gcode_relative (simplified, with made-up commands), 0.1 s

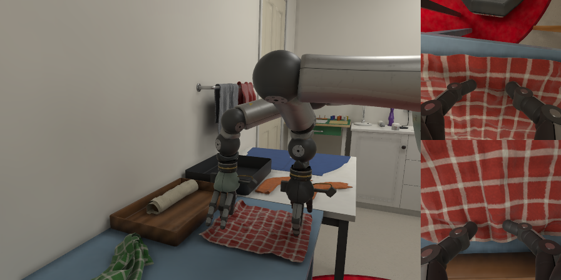R 625 51 34, -1 0 -100, -3 100 0, 32, tips 0 -27 144, 23 100 131, 0 23 146, -23 101 130. L 406 40 36, 0 0 -100, -4 100 0, 37, tips 0 28 145, 23 -103 129, 0 -26 146, -23 -100 132. Camera 283 869 448, 43 -88 -19, -90 -44 0

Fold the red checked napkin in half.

T1 G91 G1 X0.0 Y-0.2 Z-3.4 A0.0 B0.0 C0.0 S35.7
T2 G91 G1 X-0.1 Y-0.4 Z-3.5 A0.0 B0.0 C0.0 S35.9
